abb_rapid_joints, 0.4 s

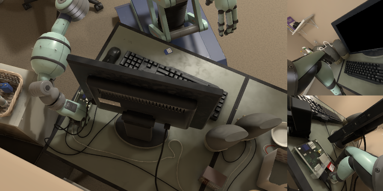R joints 59 56 -38 33 98 -75 -104, 592 -618 31, 26 -17 -95, 47 88 -3, 10, tips 16 29 124, 15 65 126, 7 44 69, -10 41 61. L joints 110 6 -81 94 73 -98 85, 506 -92 329, 0 0 -100, -100 0 0, 96, tips 15 12 123, 21 -106 124, 4 -106 125, -13 -107 122. Torso joints 293. Camera 1006 -490 1240, -34 10 -94, 33 94 -2
T_ROB_R: MoveAbsJ [58.8,55.5,-38.3,32.7,97.9,-75.2,-104.0], vmax, fine, tool0;
T_ROB_R: g_MoveTo 10.2;
T_ROB_R: Set_thumb [16.2,29.3,124.3];
T_ROB_R: Set_index [15.4,64.8,125.6];
T_ROB_R: Set_middle [6.9,44.1,68.8];
T_ROB_R: Set_ring [-10.1,41.2,60.7];
T_ROB_L: MoveAbsJ [110.3,5.7,-80.8,93.7,72.8,-98.3,85.4], vmax, fine, tool0;
T_ROB_L: g_MoveTo 96.0;
T_ROB_L: Set_thumb [15.1,12.0,123.1];
T_ROB_L: Set_index [21.1,-105.7,124.2];
T_ROB_L: Set_middle [4.0,-106.2,125.3];
T_ROB_L: Set_ring [-12.5,-106.9,121.6];
Set_torso [292.8];

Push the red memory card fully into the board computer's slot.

T_ROB_R: MoveAbsJ [58.3,55.8,-38.1,33.5,98.1,-75.2,-103.9], vmax, fine, tool0;
T_ROB_R: g_MoveTo 0.0;
T_ROB_R: Set_thumb [15.9,33.2,123.4];
T_ROB_R: Set_index [15.4,60.9,124.6];
T_ROB_R: Set_middle [6.8,44.2,68.7];
T_ROB_R: Set_ring [-10.1,41.3,60.6];
